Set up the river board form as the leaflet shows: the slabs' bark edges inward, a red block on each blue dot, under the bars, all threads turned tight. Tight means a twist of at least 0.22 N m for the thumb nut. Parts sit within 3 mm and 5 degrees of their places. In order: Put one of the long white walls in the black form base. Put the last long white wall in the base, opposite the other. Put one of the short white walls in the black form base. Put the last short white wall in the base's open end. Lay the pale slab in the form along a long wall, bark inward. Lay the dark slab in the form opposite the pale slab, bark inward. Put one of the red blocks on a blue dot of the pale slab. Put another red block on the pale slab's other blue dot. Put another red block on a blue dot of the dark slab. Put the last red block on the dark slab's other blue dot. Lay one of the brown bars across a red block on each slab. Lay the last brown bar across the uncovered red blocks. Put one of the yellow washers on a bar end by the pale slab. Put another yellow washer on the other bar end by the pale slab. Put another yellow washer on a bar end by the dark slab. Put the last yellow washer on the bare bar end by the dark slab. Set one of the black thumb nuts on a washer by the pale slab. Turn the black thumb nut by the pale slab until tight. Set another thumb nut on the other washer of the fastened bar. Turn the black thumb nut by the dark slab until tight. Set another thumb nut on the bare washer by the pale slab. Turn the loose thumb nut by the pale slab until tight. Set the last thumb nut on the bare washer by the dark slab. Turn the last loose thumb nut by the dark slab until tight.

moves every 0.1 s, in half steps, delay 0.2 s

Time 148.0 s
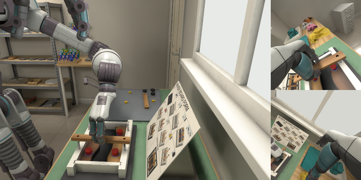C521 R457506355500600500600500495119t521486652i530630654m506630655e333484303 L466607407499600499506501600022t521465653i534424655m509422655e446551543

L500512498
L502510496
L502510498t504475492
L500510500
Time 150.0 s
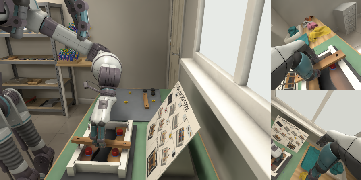C521 R457506355500600500600500495119t521486652i530630654m506630655e333484303 L466612407498600498502502600022t521465653i534424655m509422655e444553543

hold
hold
L500510502500500498500
L498522500500502494500
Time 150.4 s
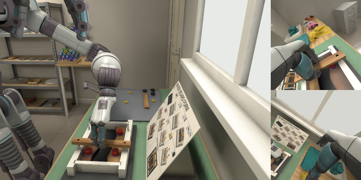C521 R457506355500600500600500495119t521486652i530630654m506630655e333484303 L466612407499600498502502600022t521465653i534424655m509422655e444554544

L498528500500502494500
L500526500500502494500
L500518500500500496500
L500514500
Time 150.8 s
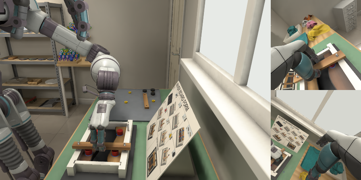C521 R457506355500600500600500495119t521486652i530630654m506630655e333484303 L466618407503600498504502600022t522465653i534423655m509422655e443555543

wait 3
Lt504481495i498511497m499509497
Lt501494499i499504499m500503499
Lt500501500i500499500m500499500
hold
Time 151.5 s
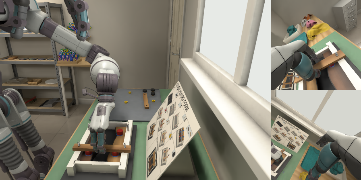C521 R457506355500600500600500495119t521486652i530630654m506630655e333484303 L466618407503600498503502600024t521467653i533423655m509422655e442556543

Li500499500m500499500
Lt500501500m500499500
Lt500503500i500497500m500497500
Lt500506500i500492500m500492500
Lt500504500m500494500
Lt500501500
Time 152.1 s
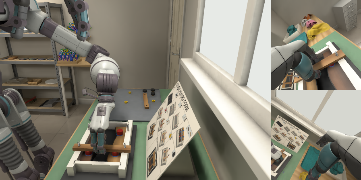C521 R457506355500600500600500495119t521486652i530630654m506630655e333484303 L466619407503600498503502600030t521469653i534420655m509419655e442556543

Lt500498500i500499500
hold
hold
L500480502
L501460508500498500500t500501500i500499499m500499499e511478511
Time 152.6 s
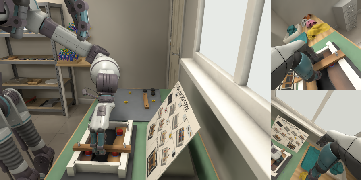C521 R457506355500600500600500495119t521486652i530630654m506630655e333484303 L466619407503600498503502600037t521471653i534414655m509414655e442556543

L512458533500490500500t500503500i500497499m500497499
L520470562500482500500i500497500
L528480586500474502500
L535482599500470502500
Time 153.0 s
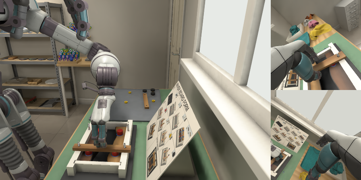C521 R457507355500600501600500495119t521486652i530630654m506630655e333484303 L469611416503600499494502600042t521473653i534411654m509411654e443553551

L535486603502470500500
L533490601502470500500e474488586
L535492601502468500500e472488584
L535492601500468502500e466490582
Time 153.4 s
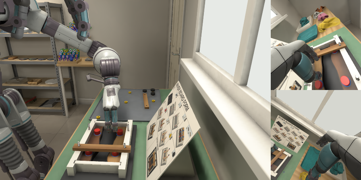C521 R457506355500600500600500495119t521486652i530630654m506630655e333484303 L477608437503600500471501596042t521473653i534411655m509411654e438552570

L535498603500470502500
L537500603500470500500
L533508603502468500500
L533510603502468500500
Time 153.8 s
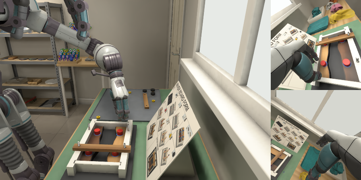C521 R457506355500600501600500495119t521486652i530630654m506630655e333484303 L483607456502600500453502588042t521473653i534411655m509411654e430550586

L535508603502470500500e459488563
L535510603500470500500e460486559
L535512603500468500500e460488553
L533514603500468502500
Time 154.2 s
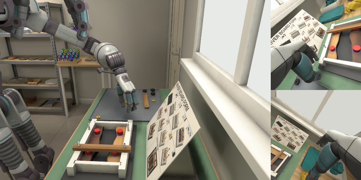C521 R457506355500600501600500495119t521486652i530630654m506630655e333484303 L491609481502600500431501573042t521473653i534411655m509411654e420548600

L535512601500468500500
L535512601502470500500
L533514603502470500500
L535514603500468500500e465484536
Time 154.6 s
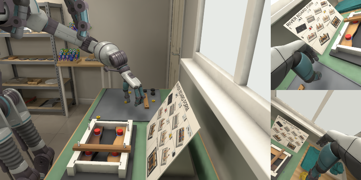C521 R457506355500600500600500495119t521486652i530630654m506630655e333484303 L499612503501600501417500555042t521473653i534411655m509411654e412546610

L535516603500468500500e470486532
L535514601500470500500e472488528
L531520600502470500500e472492524
L535516603502468498500e474492522
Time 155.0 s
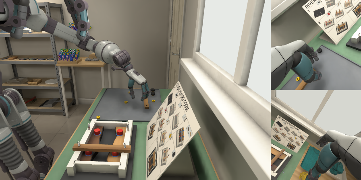C521 R457507355500600500600500495119t521486652i530630654m506630655e333484303 L505615522500600500407500537042t521473653i534411655m509411654e405543617

L533516599500468500500e477494518
L531520596500470500500e481496515
L532516588500474498500
L525518576500478500500
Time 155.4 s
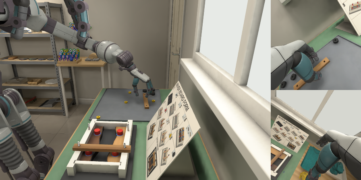C521 R457506355500600500600500495119t521486652i530630654m506630655e333484303 L513619546500600500401500513042t521473653i534411655m509411654e400542621

L520516562500480500500
L517512549502484500500
L508508527
hold
